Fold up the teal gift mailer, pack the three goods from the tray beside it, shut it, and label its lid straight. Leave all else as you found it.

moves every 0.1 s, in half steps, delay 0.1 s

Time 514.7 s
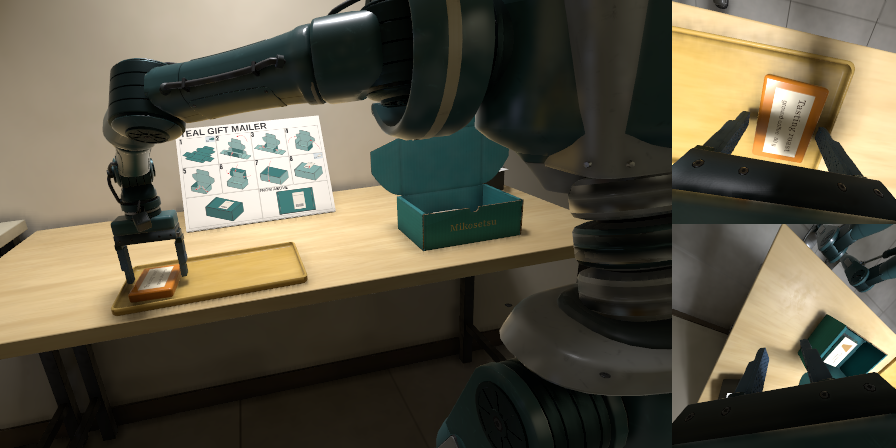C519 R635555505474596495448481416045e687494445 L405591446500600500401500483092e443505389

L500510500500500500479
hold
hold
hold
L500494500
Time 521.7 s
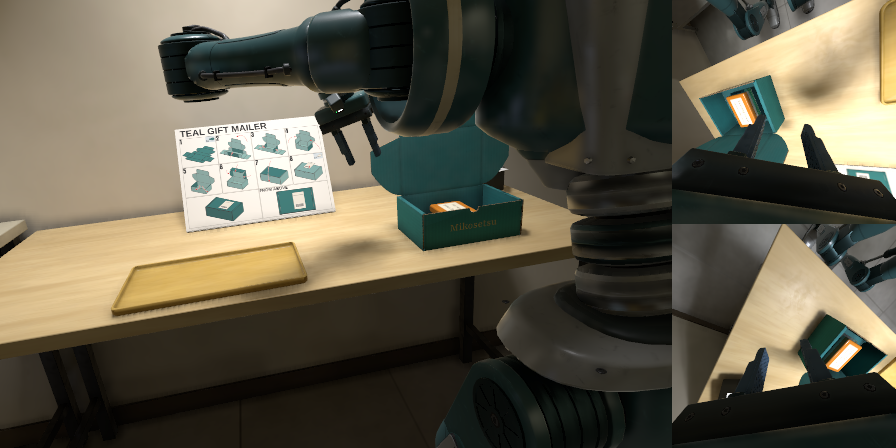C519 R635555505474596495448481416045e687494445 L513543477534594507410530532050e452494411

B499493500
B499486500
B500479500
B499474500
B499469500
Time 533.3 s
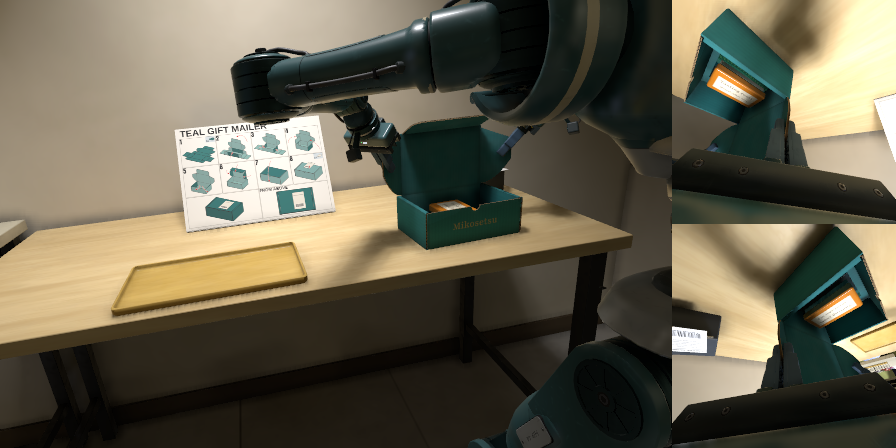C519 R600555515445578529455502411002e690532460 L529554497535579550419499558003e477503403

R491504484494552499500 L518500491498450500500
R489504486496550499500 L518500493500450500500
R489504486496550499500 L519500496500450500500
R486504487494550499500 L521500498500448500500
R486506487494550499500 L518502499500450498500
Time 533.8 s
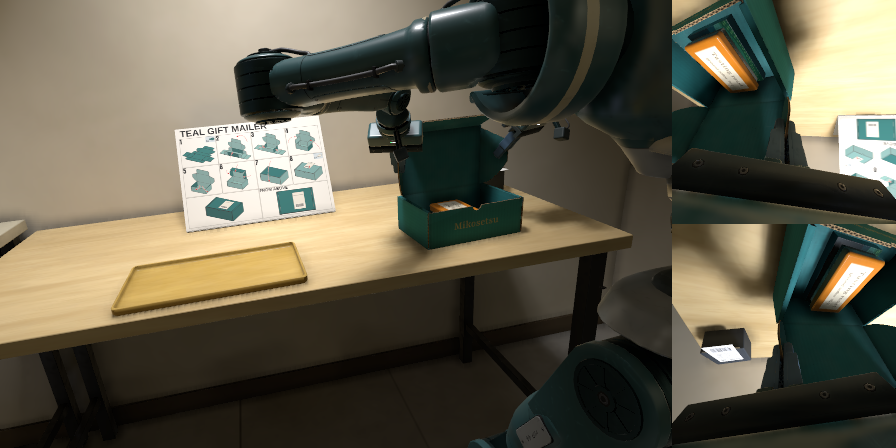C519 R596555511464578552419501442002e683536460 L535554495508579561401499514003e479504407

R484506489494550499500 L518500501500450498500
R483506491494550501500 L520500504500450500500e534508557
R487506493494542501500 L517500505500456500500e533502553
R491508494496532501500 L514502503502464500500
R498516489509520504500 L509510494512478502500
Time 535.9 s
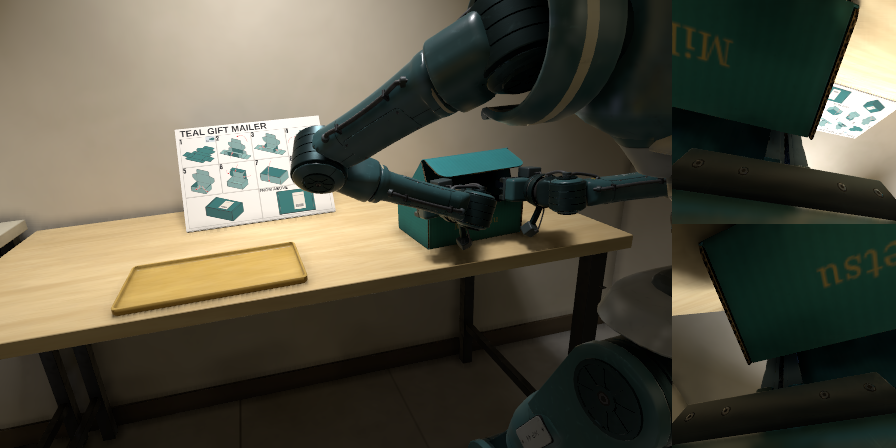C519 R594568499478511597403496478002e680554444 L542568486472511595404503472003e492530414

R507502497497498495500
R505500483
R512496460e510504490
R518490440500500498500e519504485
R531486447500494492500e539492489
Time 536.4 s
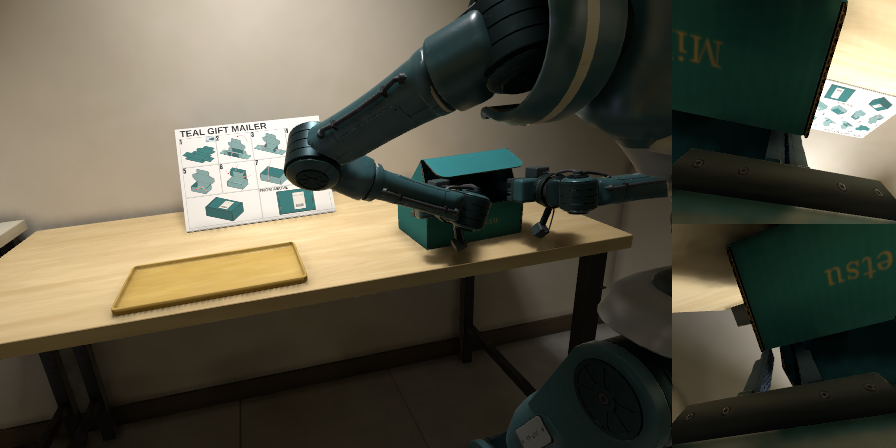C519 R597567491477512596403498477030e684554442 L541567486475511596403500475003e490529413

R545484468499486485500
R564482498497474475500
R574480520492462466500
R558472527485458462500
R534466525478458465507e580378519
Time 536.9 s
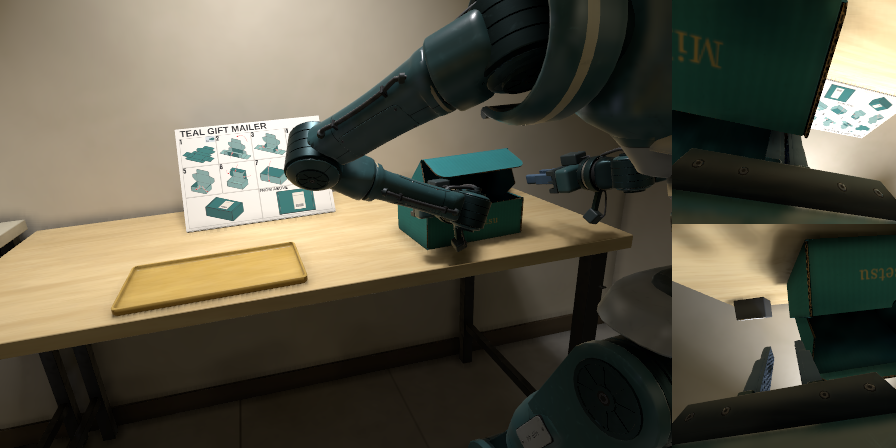C519 R613562490457527586414518452030e709535443 L542567486475511596403500474003e490529413

R513464519473462468500e548390524
R501464515471466472500e530404524
R496464509472468474510e514414525
R498464510472468474500
R498468510472470474511
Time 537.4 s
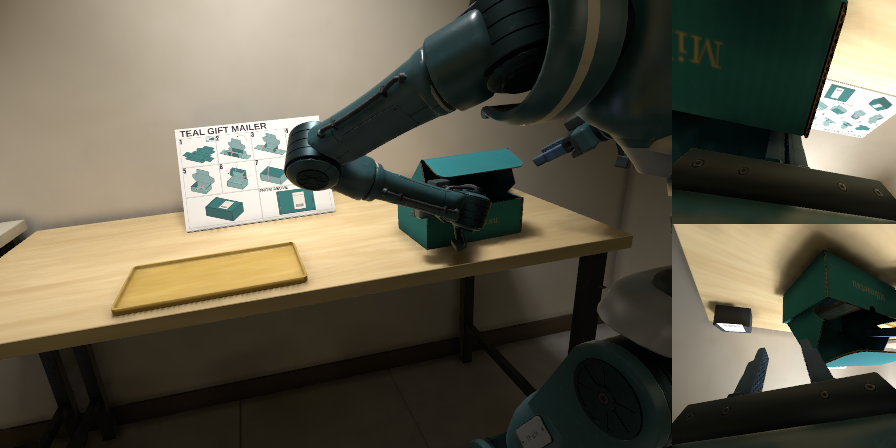C519 R614552494445559559440522423047e717509449 L542568486475511596403500474003e490529413

R496466509472470474500
R493466507470468474500
R485466503471466472510
R464470495471462470500
R441474489472460466511
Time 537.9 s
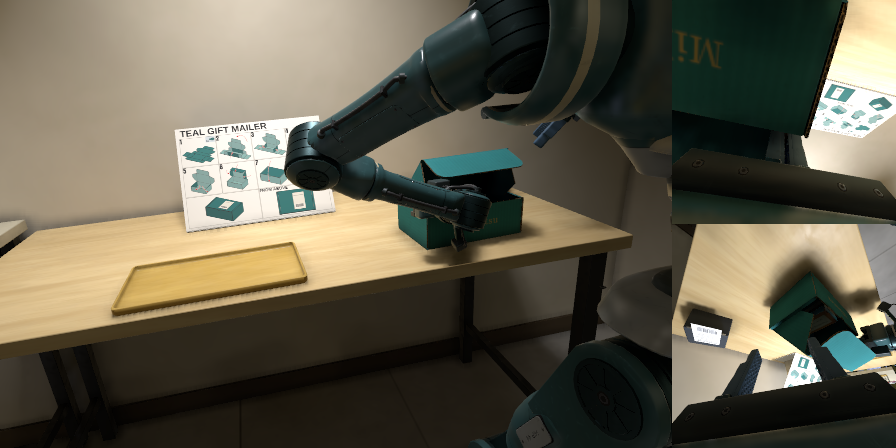C519 R611544496451584524471510405067e708494459 L542568486475511596403500474003e490529413

R418482480474460465500
R403488475478460465512
R399492475480460466500
R397492474480460466512e329480532
R397492474480462468500e320482512
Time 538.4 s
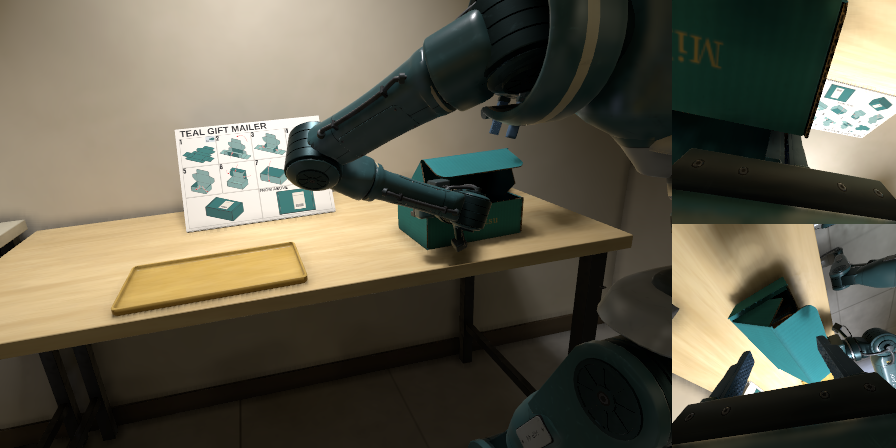C519 R586540491479597490508492401096e669487475 L542568486475511596403500474003e490529413

R405498478479466470512e327494491
R432520485478476477500
R462546495476486485504
R485562503478494490500 L500504500
R495564503481500494500
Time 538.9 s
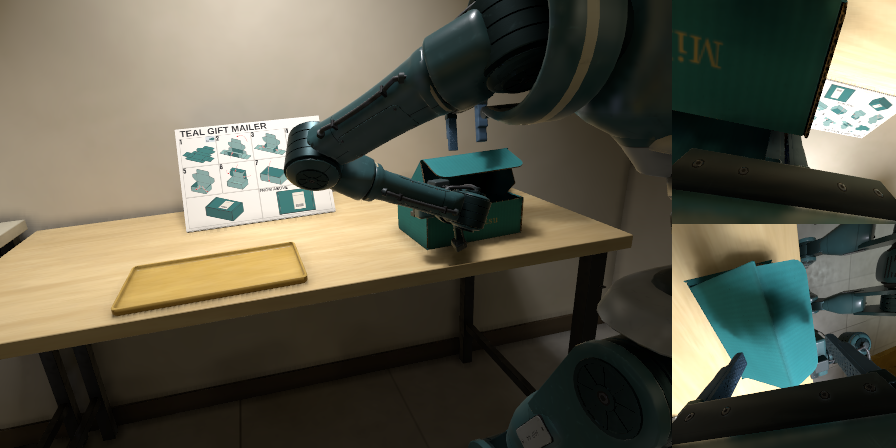C519 R571547488502594467524467409110e635493471 L542568486475511596403500474003e490529413

R500550502490502498500 L500504500499498496500
R500532502 L502502498499496494528
R500514500 L506500489
L509494475
R500504500 L513490452e498506491
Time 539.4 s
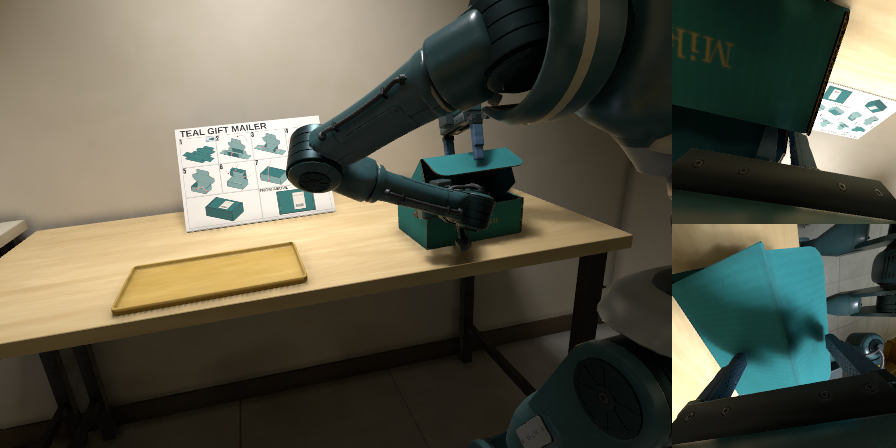C519 R571554488502593463523463410109e633498470 L543567483473512596404502473026e491530412

L512486435498502502500e491502484
L489482441494512509500e466474465
R500502498 L460482456486522518500
L432482473477532524500
L419482485471538523500
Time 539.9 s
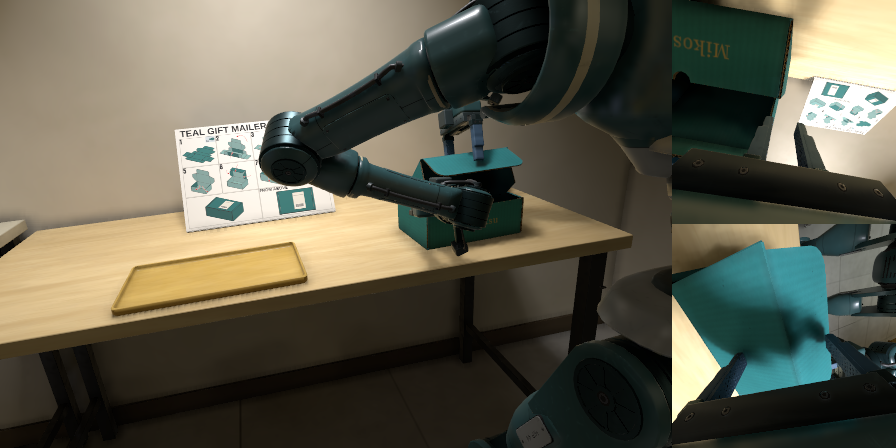C519 R571555488502593463523463410109e633498470 L536563469486520597401489488031e479519399

L429486497461534515500
L446490506452528505503
L462490509455522500500
L472492509464516499500
L478494510468514498500
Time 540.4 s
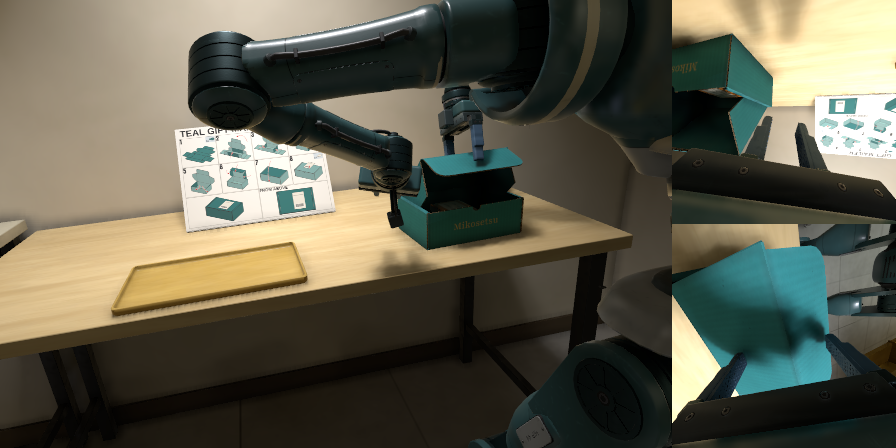C519 R571555488502593463523464410110e633498470 L522560470506554584403483518034e471499375

L476494510468512498500
L476496508470512498500
Re502502500 L476496508467512500503e500474512
L476494508467512500500e500476520
L475494505467514500500e502480523
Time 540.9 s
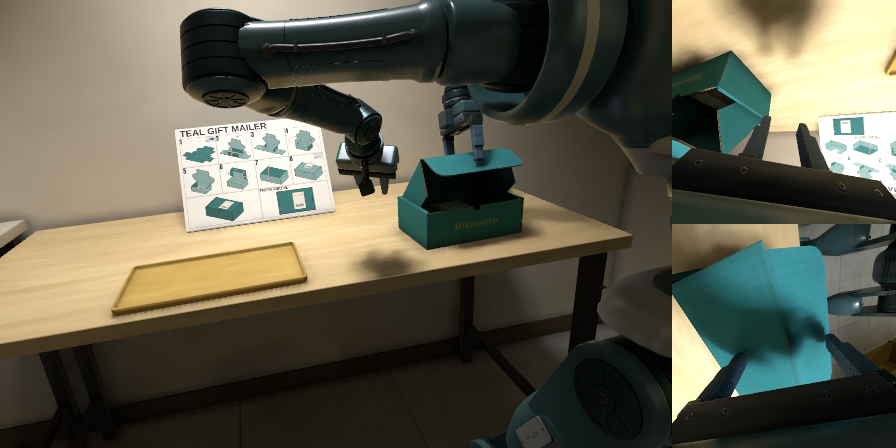C519 R571555488502593463523464410110e633498470 L515558473515576563406492532037e471493376

L469494504460516498500e501486535
L462490509451518499500e504484554
L460488509443522497509
L454484507439526499500
L462482507449522498500
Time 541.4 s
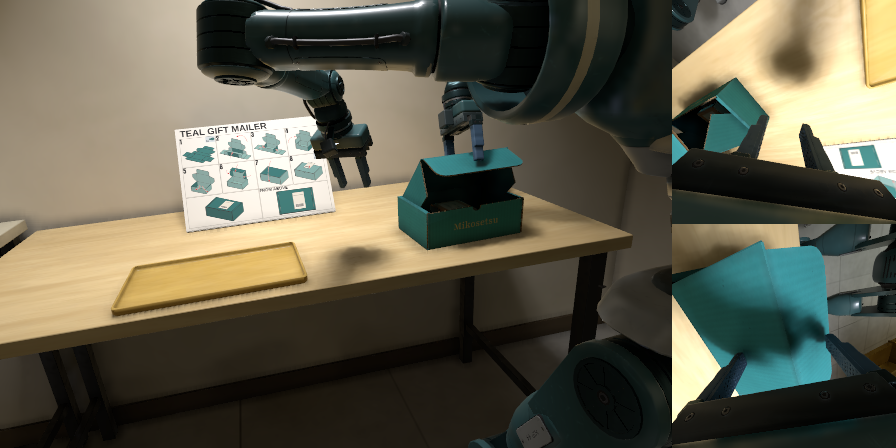C519 R571555488502593463523464410110e633498470 L504555475524595519414512549046e473488393

L483490503474510499500
L496498499492502500500
hold
hold
R500510498514500503500
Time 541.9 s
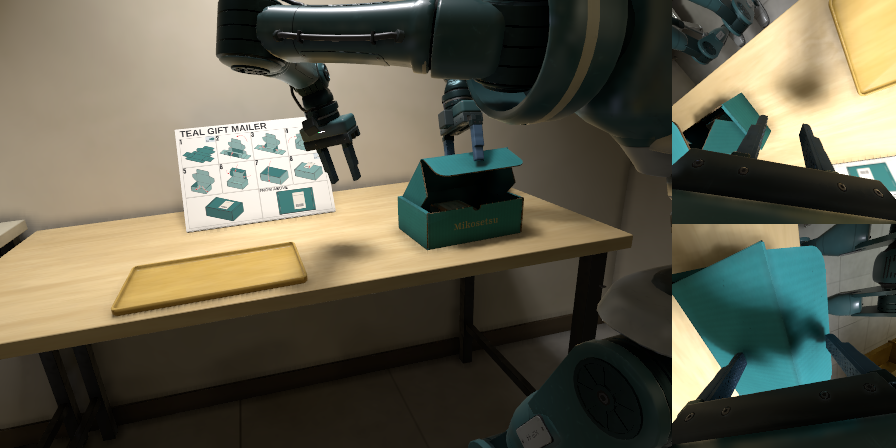C519 R571555488502593463523463410110e633498470 L502553475525597506416518551046e475487399

R500516498529500508494e546480517 Le500502500
R500520502535500509500
R498518508535500509483
R495518513535500511500
R495518513535500511478
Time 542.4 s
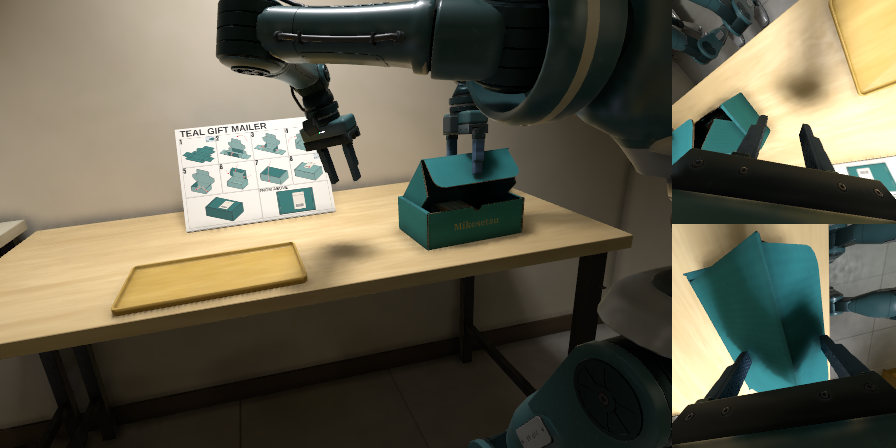C519 R570559490495600493525495403089e644494473 L502553475525597506416518551046e475487399

R499522506535500511500
R502526498535500509490
R503530493535500509494
R504532491533500508504
R505532485527500507500e502496500
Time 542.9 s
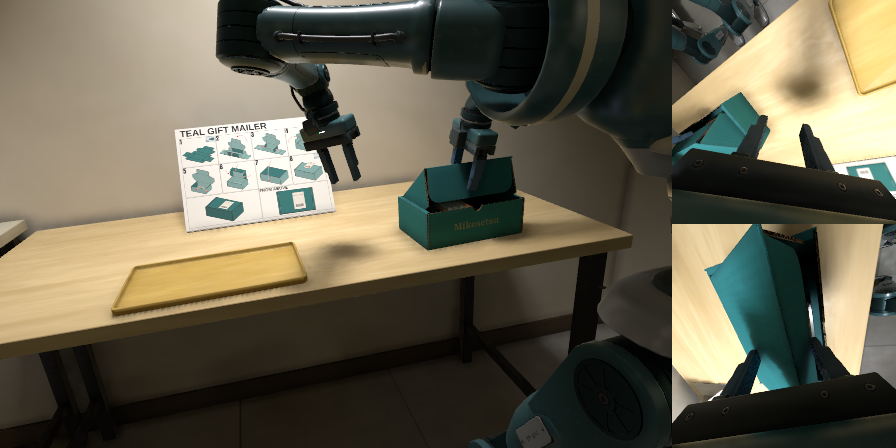C519 R570566489486596526525529408074e649491474 L502553475525597507416518551046e475487399

R505528487519500506500e500500500
R504518491e500502500
R503510494500500500500
hold
hold
R505502485479500494500
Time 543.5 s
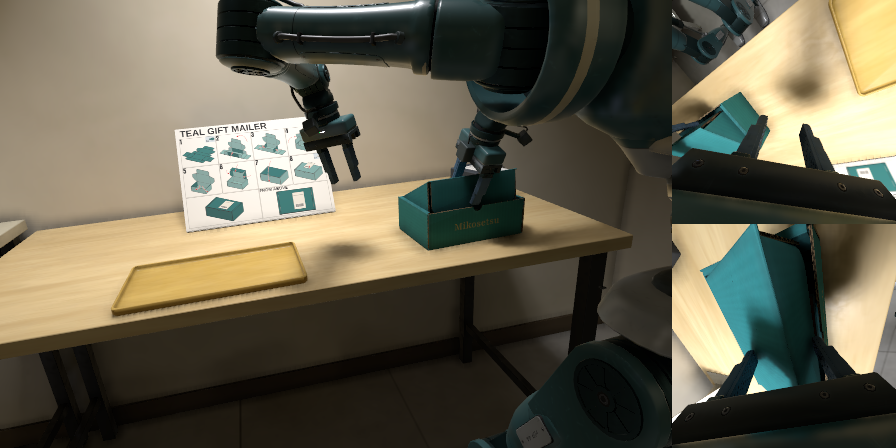C519 R571569487483592535524539411077e649491474 L502553475525597507416518551046e475487399

R509502473461500489519
R508502469456500487500
R507508473460500488529
R506518481471500492500
R504526491485500495500
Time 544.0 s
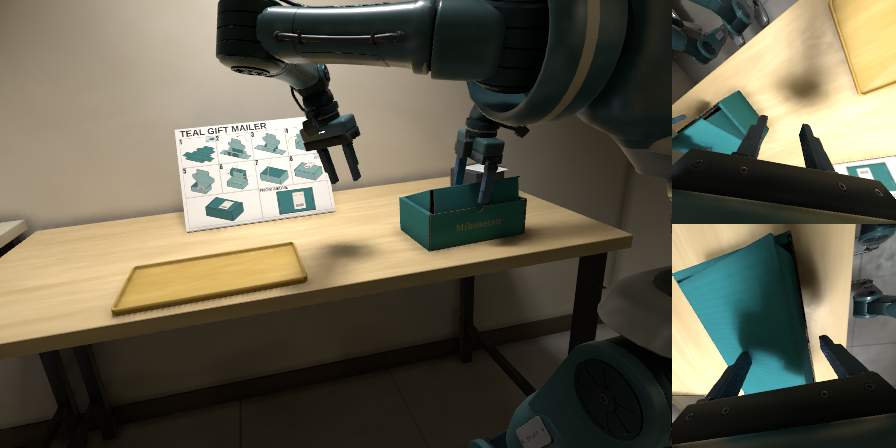C519 R572570481491599507526509404103e648495474 L502553475525597507416518551046e475487399

R501528496492500498500
R500528498
R500520500
R500514502e494500499
Re496500499
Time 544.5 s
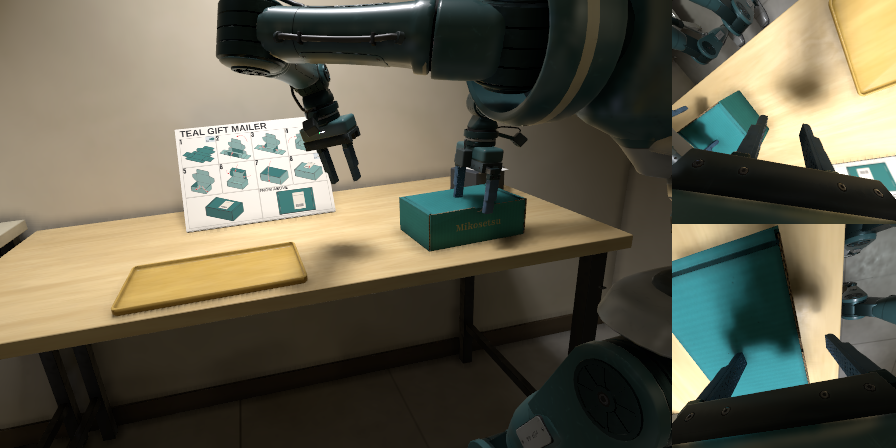C519 R573575480492600503526505403109e648498474 L502553475525597507416518551046e475487399

hold
hold
hold
R503480496494498497500
R505452495493500497500
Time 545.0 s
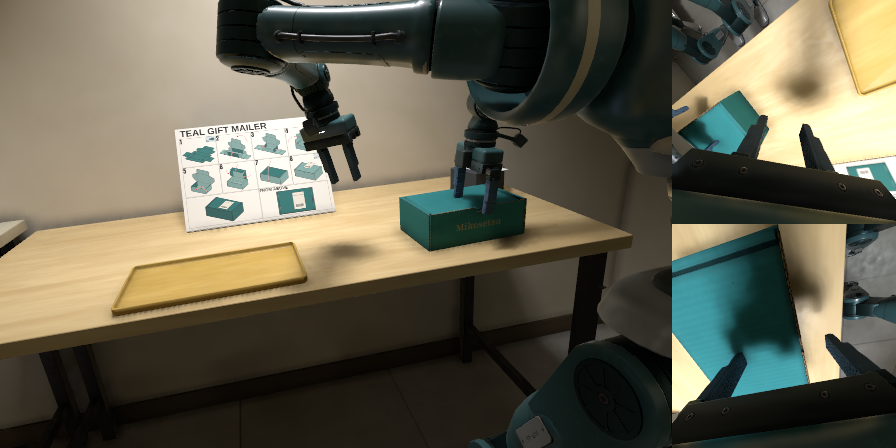C519 R573575480492600503526505403110e648497474 L502553475525597507416518551046e475487399

R516440499498500500500
R538450505507500503493
R567472521523500506500e577456504
R592490532535500509472
R607496537541500510500
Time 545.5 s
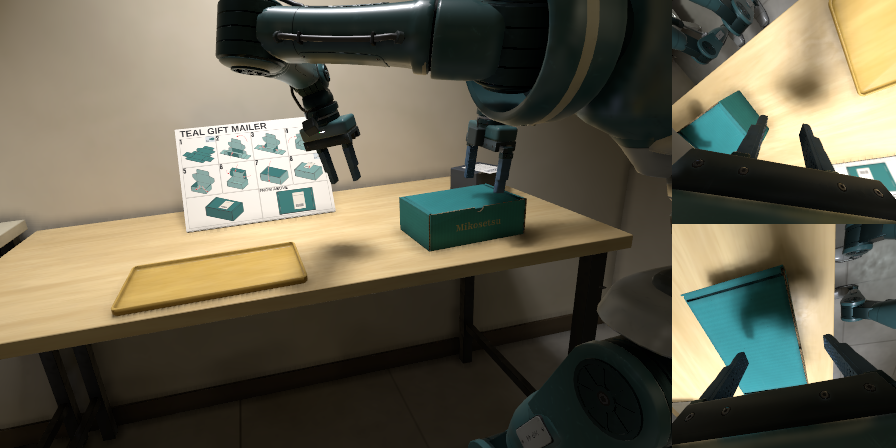C519 R584564482490599513525515404099e664488475 L502553475525597507416518551046e475487399

R609496537540500512466 L500500500
R605498538540500512500
R598500543541500510462
R579502556541498510500
R558506570539496511472
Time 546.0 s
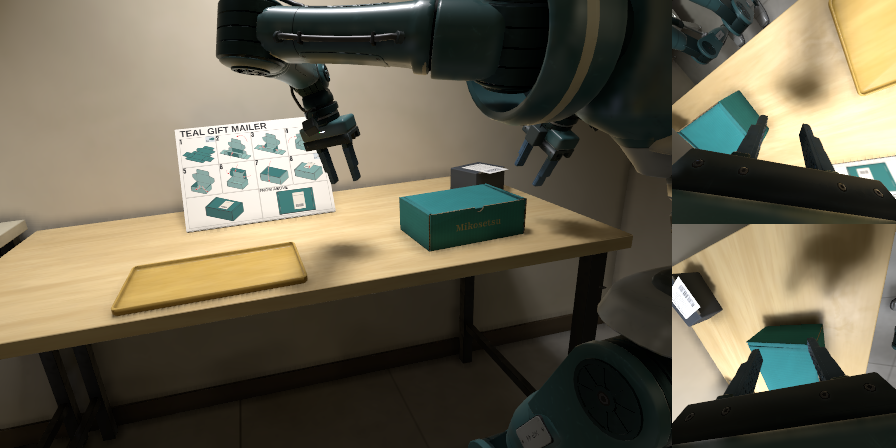C519 R611563492479585548522552418054e693488468 L502553475525597507416518551046e475487399

R538510587539494511500e545530478
R522514598537494511500e527532487 Le500500500
R511514604537494511500e514540492 Le500500500
R508514607537492511500e509546494
R508514607536492513500e501554496
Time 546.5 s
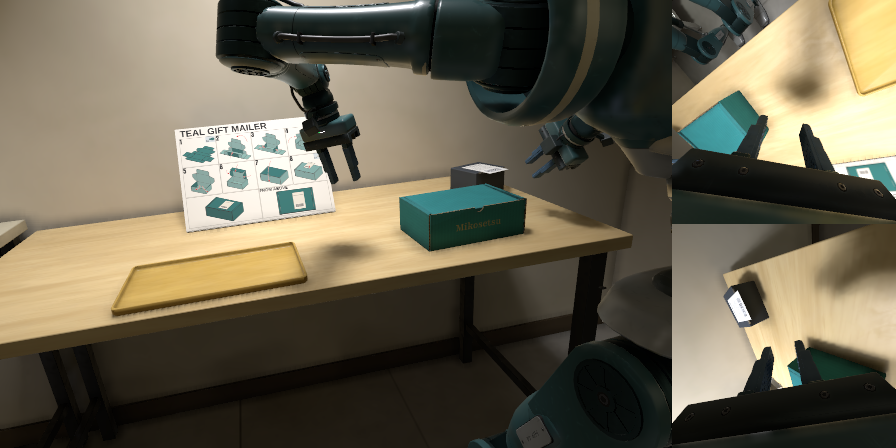C519 R619566517468561572519579442030e701498464 L502553475525597507416518551046e475487399

R508514607536492513500e497562495
R506514605536492513500e489570496
R508512597535492511500e485568495
R505508558521496506500e486544497
R502502521
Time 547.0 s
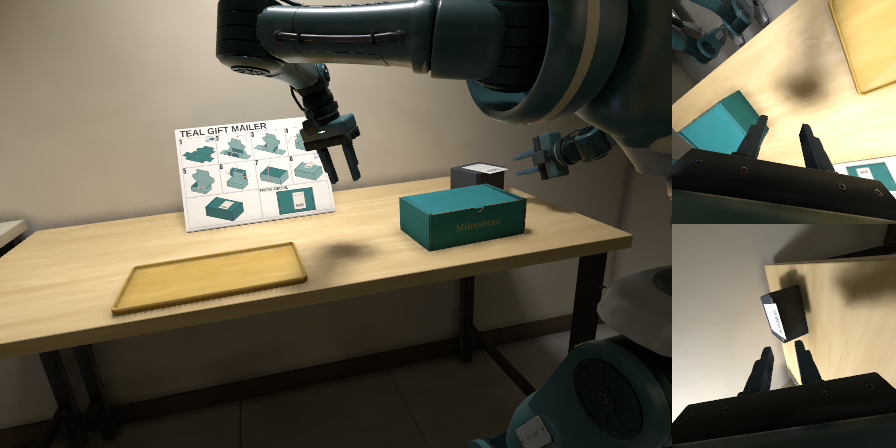C519 R622570543457533584515594471030e698513463 L502554475525597507416518551046e475487399

hold
hold
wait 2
R498500502
R498498502
hold
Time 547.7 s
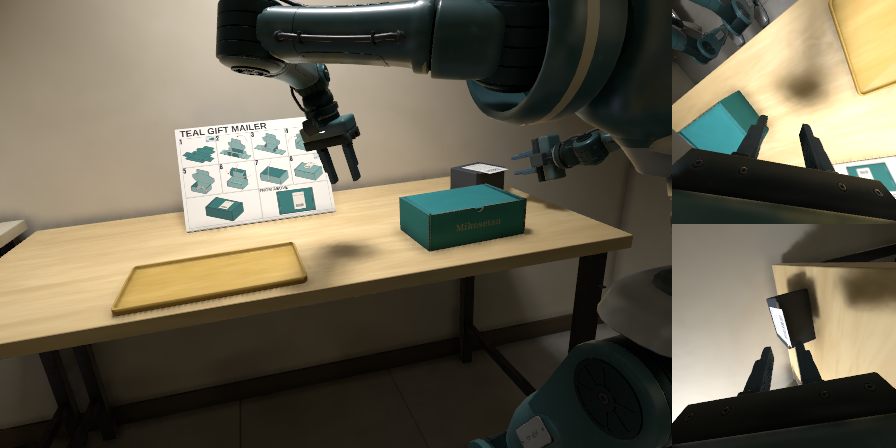C519 R622570544457531585514595472030e698514463 L502553475525597507416518551046e475487399

hold
hold
R492512523507500503500
R482524543513498509497
R476532550515498509500
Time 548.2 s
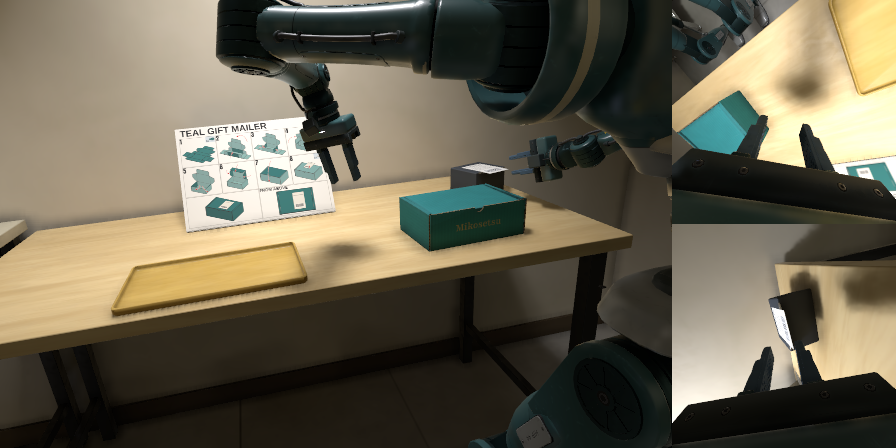C519 R620572549456526586512597477030e694519463 L502553475525597507416518551046e475487399

R479528547515500507496e447552502
R483522537509500506500e450534507
R484512532506500503497
R485506528
R488502522
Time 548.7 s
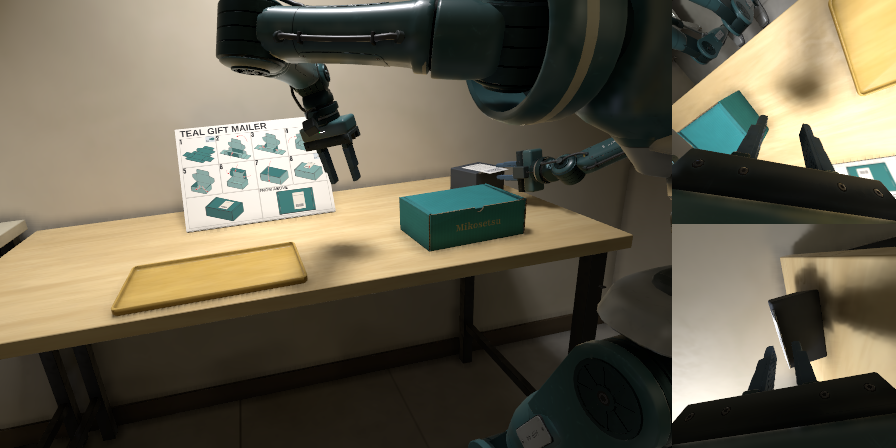C519 R615577559454517587508599485023e682528465 L502553475525597507416518551046e475487399

R493500513
hold
hold
R500500500500500500477
hold
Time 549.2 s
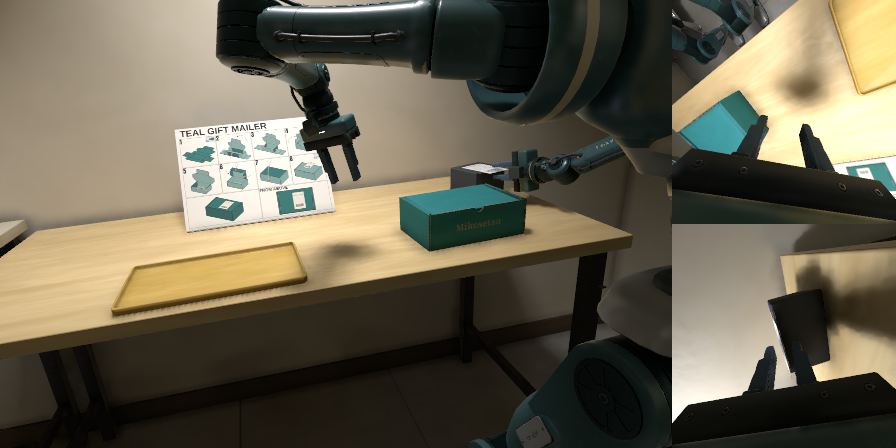C519 R614577561455517587508599485019e680528465 L502553475525597507416518551046e475487399

hold
hold
hold
hold
R500506498
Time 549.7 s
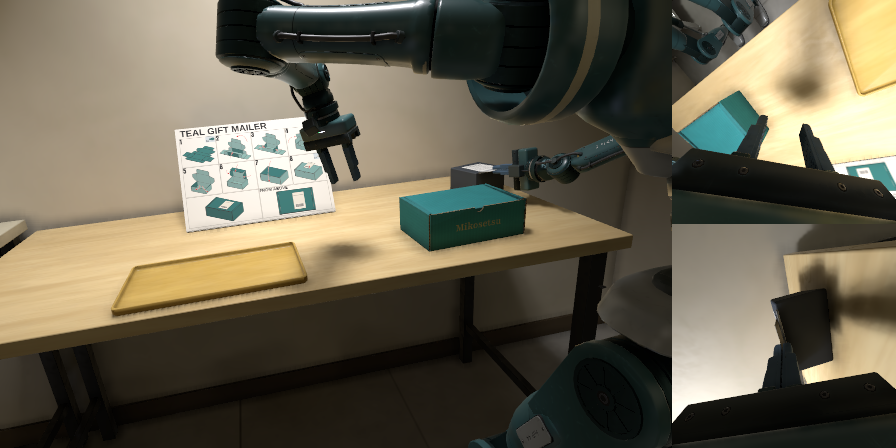C519 R614576561455516588508599486000e681528465 L502553475525597507416518551046e475487399

R504490491
R510470480496500499500
R518448469491500496500
R521438463483498493500
R519434455478498488500e555392509
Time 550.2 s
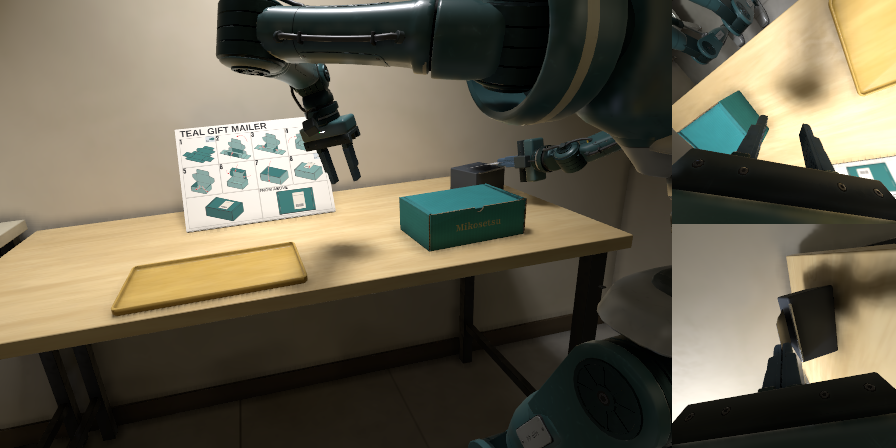C519 R617566555455524586511597479000e692518465 L502553475525597507416518551046e475487399

R516438448474500485500
R503448442476502487500
R488458435480504490500
R467474428483506491500
R449484425485506493500
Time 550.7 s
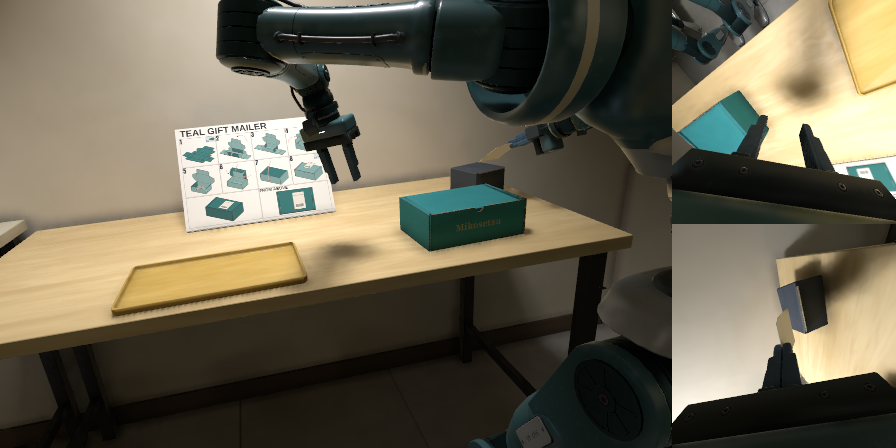C519 R616553538461544581519590460000e697494467 L502553475525597507416518551046e475487399

R440490421487508495500e458468518
R436490421489510496500e445474522
R434492418491510494500e437482522
R436492421491508494500e433488520
R436492419489508496500e430488517
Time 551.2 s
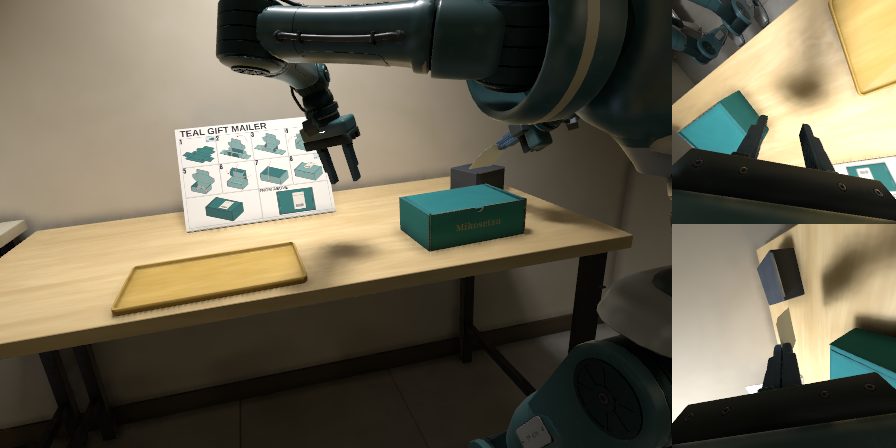C519 R599551517469554578519584450000e682488472 L502554475525597506416518551046e475487399

R436490421491510496500e422490516 Le500494500
R436490419491510496500e416494512
R436490419489508496500e415498508
R436492419489508496500e408496501
R441492424491508496500
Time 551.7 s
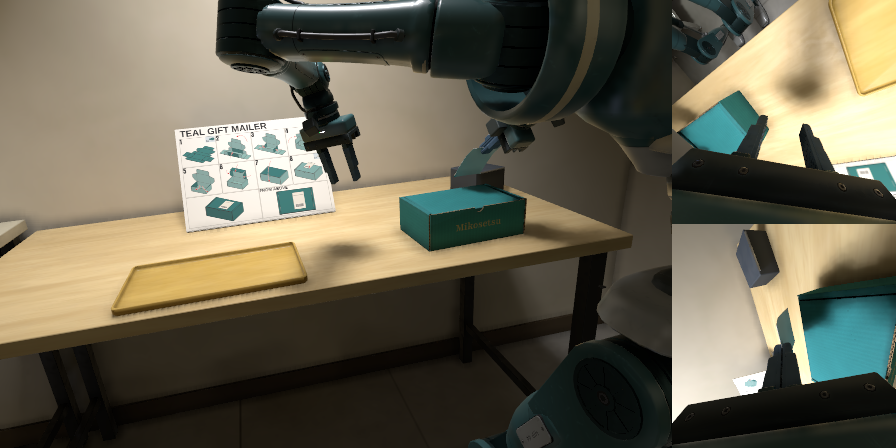C519 R581548496478562575517578440000e659486475 L502553475525597507416518551046e475486399

R462496452494506497500
R489496486
hold
hold
R498518502
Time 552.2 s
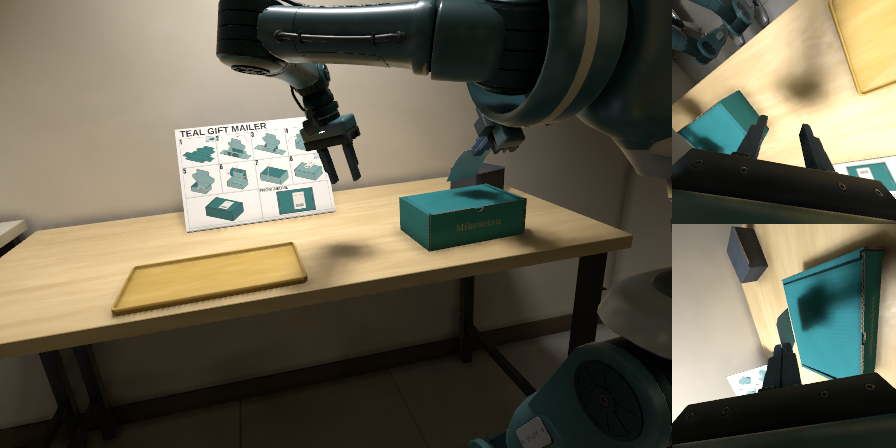C519 R577547490481564574516577438000e652486474 L502553475525597507416518551046e475487399

R497536504
R500540502
R503536496
R504532491
R505530487
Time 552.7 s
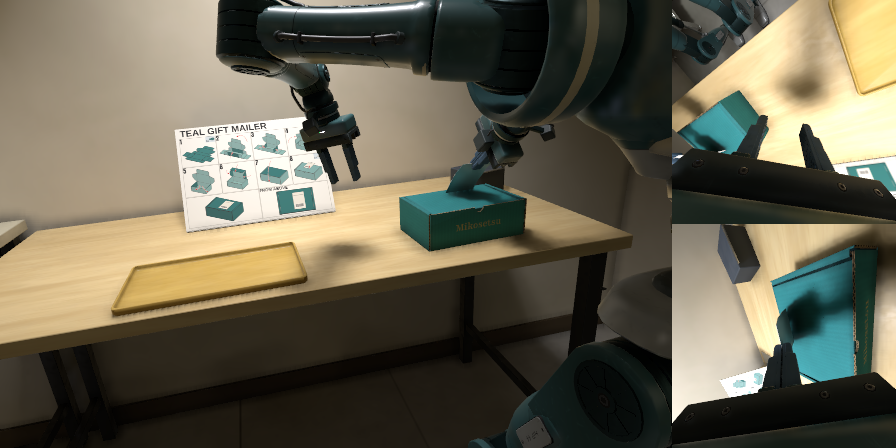C519 R577557489481564574517577438000e651492475 L502553475525597507416518551046e475487399

R503530486
R503528486
R502528488
R502526488
R504524491
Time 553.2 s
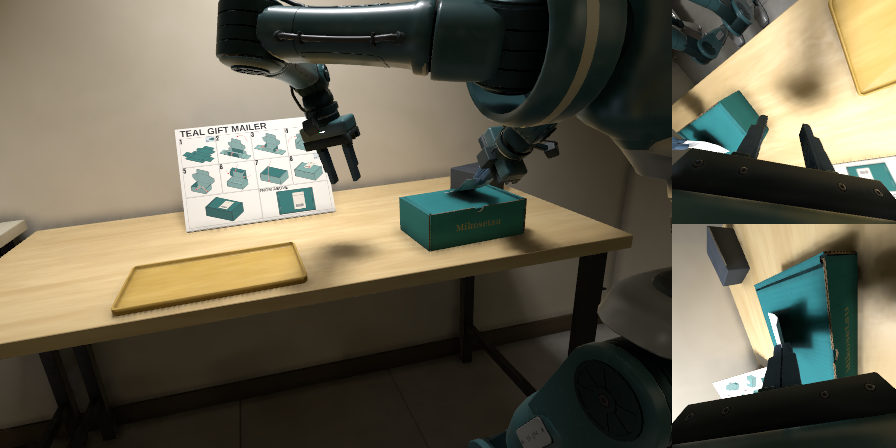C519 R577564486481564574517577438000e649498474 L502553475525597507416518551046e475487399

R504524491
R504522491
R502518492e494506499
R500512498
R500504502500500500514
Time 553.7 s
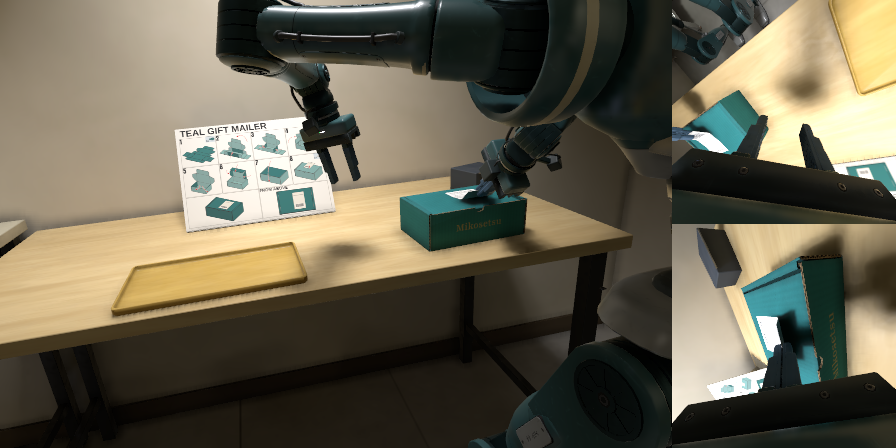C519 R578569484481564574517577438000e647501474 L502553475525597507416518551046e475486399

hold
hold
hold
hold
hold
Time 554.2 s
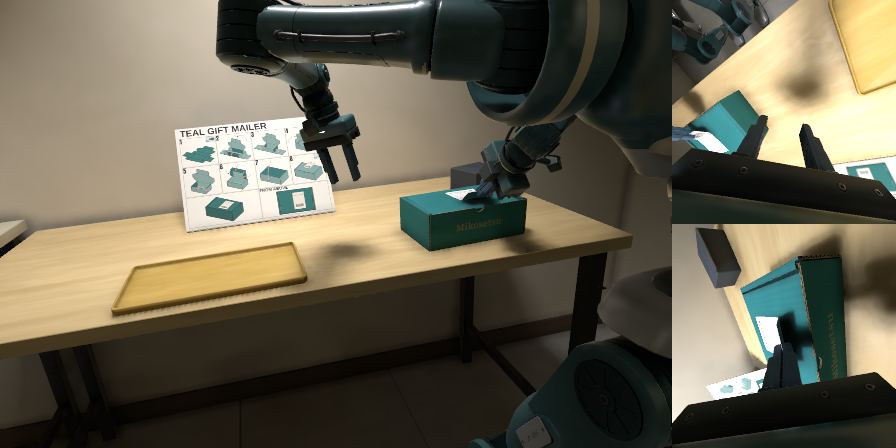C519 R578569484481564574517577438009e648501474 L502553475525597507416518551046e475487399

hold
hold
R500498498
R502492492
R505486485
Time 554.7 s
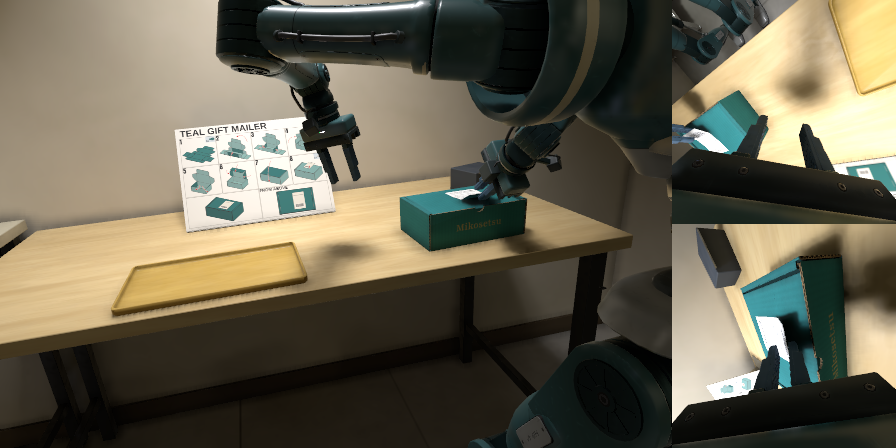C519 R578569484481564574516577438014e648500474 L502553475525597507416518551046e475487399

R506484481
R506482481
R506476479
R506474479
R503482486
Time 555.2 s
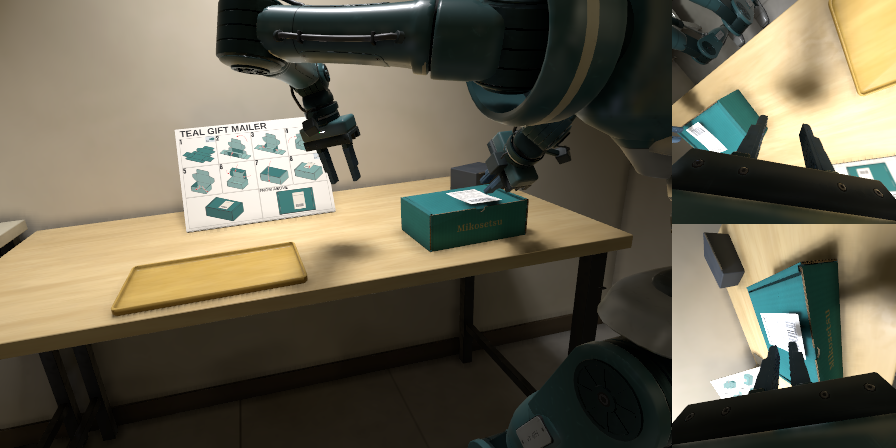C519 R580563478480564574516577438014e648498474 L502553475525597507416518551046e475487399

hold
R500500500
hold
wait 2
R498508512481500494500
R496518522461500489494e531486506
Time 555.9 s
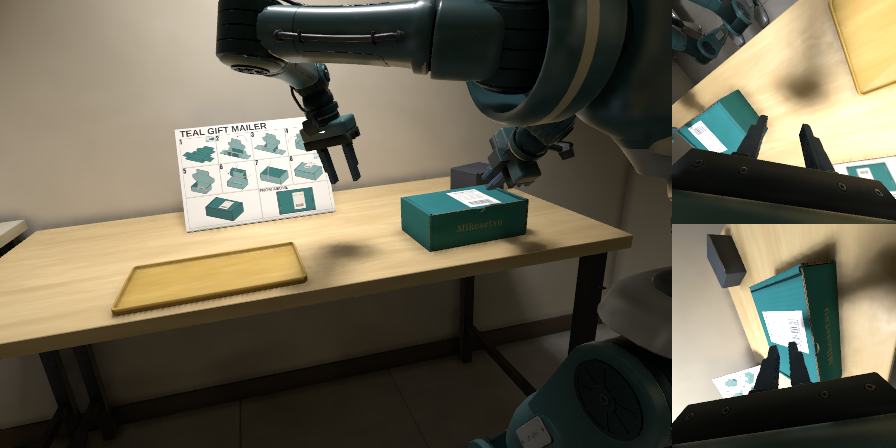C519 R580563478482568571518573434014e649497474 L502553475525597507416518551046e475487399

R495524524457500490500
R495528515465500491486
R496532509480500496500
R498534502
R500530500
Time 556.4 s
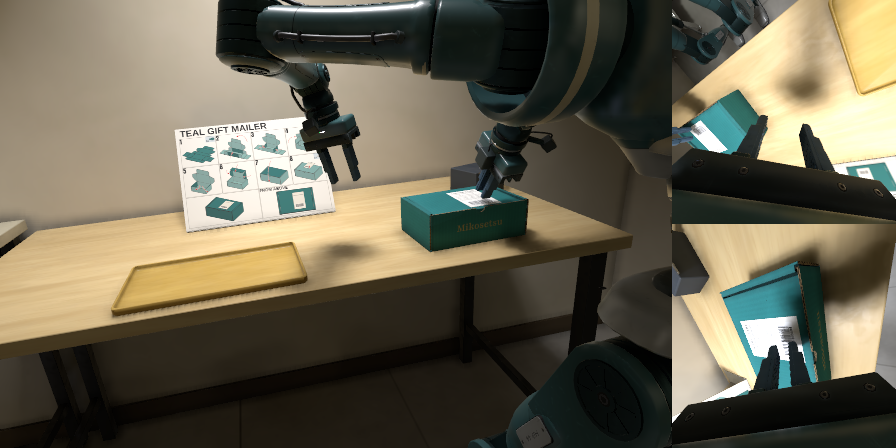C519 R579571482487585551521553418005e653499475 L502553475525597507416518551046e475487399

R500520500
hold
R500502500
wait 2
R500504500
R500508500
hold
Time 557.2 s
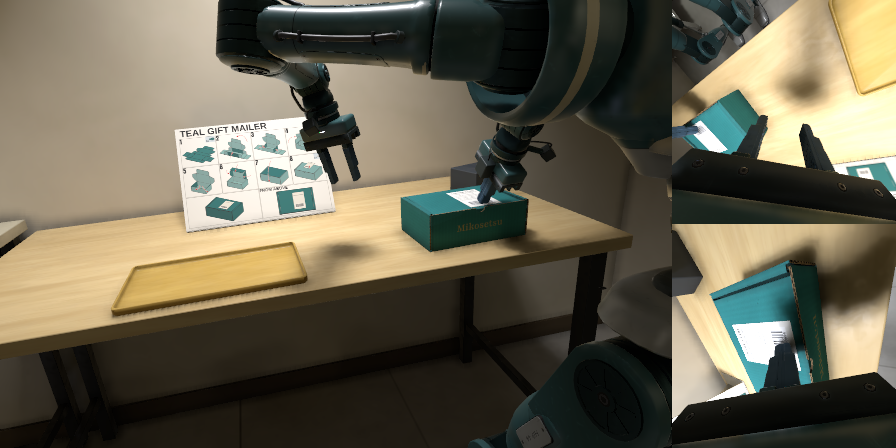C519 R579574482486585552521553418000e652501475 L502553475525597507416518551046e475486399

hold
R500484500
R499464506
R492468531e504476501
R486490550e500486500 Le500498500
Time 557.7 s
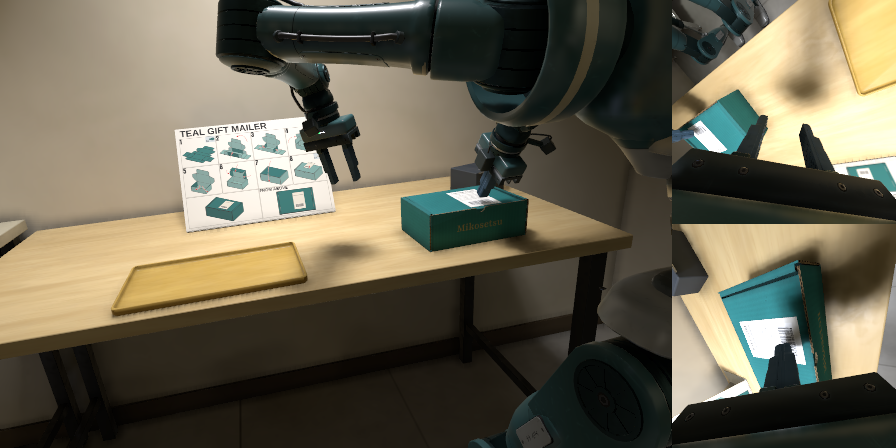C519 R578569485486585552521553418000e653498475 L502553475525597507416518551046e475486399

R487510544
R493522525
R496526509
R500528502
R500508500
